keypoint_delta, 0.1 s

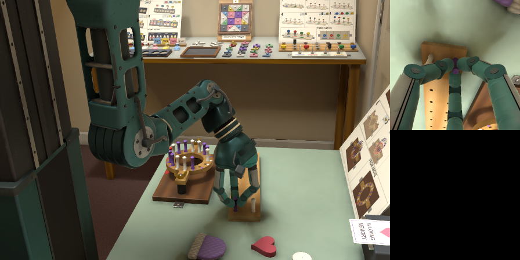R 67 548 862, 0 100 0, -87 0 49, 8, tips 0 -11 153, 11 6 153, -11 6 153. Base. Camera 595, -2 40 92, 100 5 0

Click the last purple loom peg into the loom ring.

R500502500493500504507500497t500505500i496498500m504498500 B500500500
